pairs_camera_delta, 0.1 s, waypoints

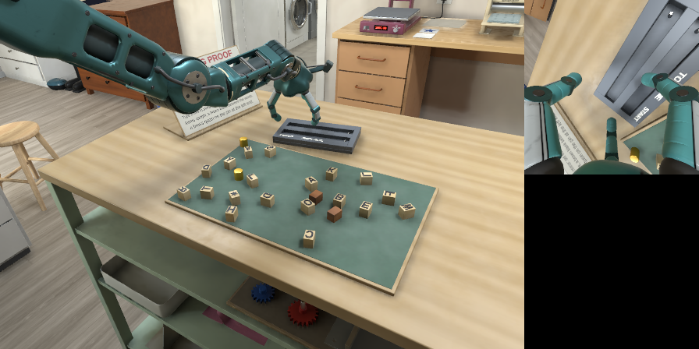R 100 -175 1020, 21 55 81, -32 82 -48, 100, tips 0 -58 153, 50 29 153, -50 29 153. Base. Camera 494, -6 -83 -55

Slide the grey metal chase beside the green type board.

position x=+13 y=+0 z=-10 rotation rx=+0.3 ry=+0.2 rz=+0.2 grip=+1 index index_x=+0 index_y=+0 index_z=-1 middle middle_x=+0 middle_y=+0 middle_z=-1 | base forward=+0 left=+0 turn_left=+0.0
